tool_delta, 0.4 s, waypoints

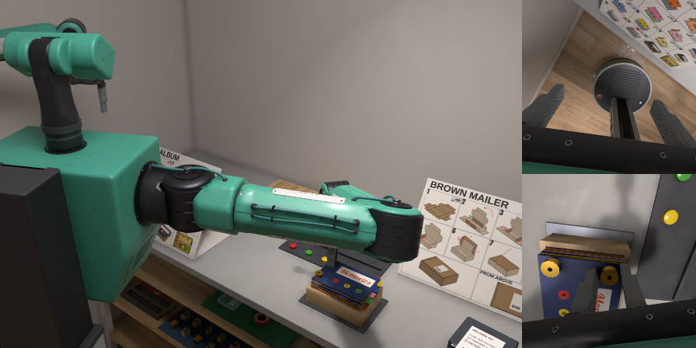R 198 797 1066, 1 100 -1, 35 0 94, 28. L -514 422 1300, 0 100 0, 98 0 -22, 110. Base. Camera 893, 0 44 90, 100 0 0

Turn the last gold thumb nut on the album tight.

R500500498501499569483 L500500500500500500500 B500500500
